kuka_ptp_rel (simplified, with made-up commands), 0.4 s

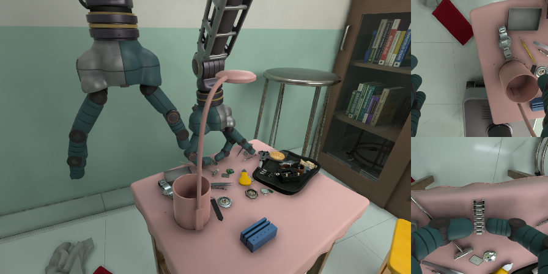R joints -14 94 -32 53 14 39 84, 817 -112 1, 1 -8 -100, 15 -98 8, 19, tips 0 -25 205, 37 158 211, 0 21 211, -37 155 215. L joints -14 60 -20 99 -7 25 100, 680 153 191, 0 0 -100, 0 -100 0, 202, tips 0 120 232, 37 -117 234, 0 -117 234, -37 -117 234. Torso joints 68. Camera 225 159 444, 82 -33 -46, -37 -93 1

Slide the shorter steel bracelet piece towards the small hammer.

R: PTP_REL {A1 -0.67, A2 -1.45, A3 0.08, A4 1.82, A5 -0.02, A6 -0.23, A7 -0.23}
R: GRIP(21.9)
R: SET_thumb({thumb_x 0.0, thumb_y -0.1, thumb_z 1.2})
L: PTP_REL {A1 -0.01, A2 -0.04, A3 -0.01, A4 0.07, A5 0.00, A6 -0.05, A7 0.00}
